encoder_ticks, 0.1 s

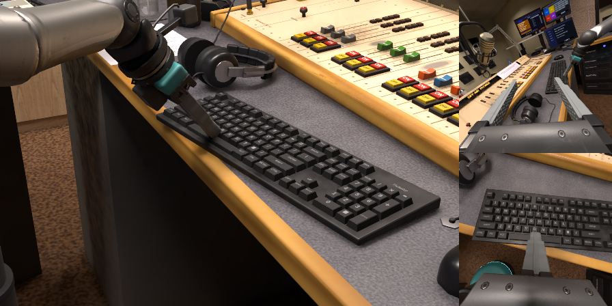R joints -21 76 0 135 -139 54 42, 371 -272 31, 61 12 -79, 18 -98 -1, 0. L joints -7 50 10 141 99 -43 131, 341 84 234, 48 -87 -11, -85 -44 -29, 80. Torso joints 351. Camera 43 -1036 390, 38 82 -43, 90 -43 -1
1807,2907,2053,3580,470,2660,2521,0,1964,2612,2163,3648,3172,1556,3544,80,351

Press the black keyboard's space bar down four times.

1807,2924,2075,3586,502,2671,2522,0,1964,2612,2163,3648,3173,1556,3544,80,351
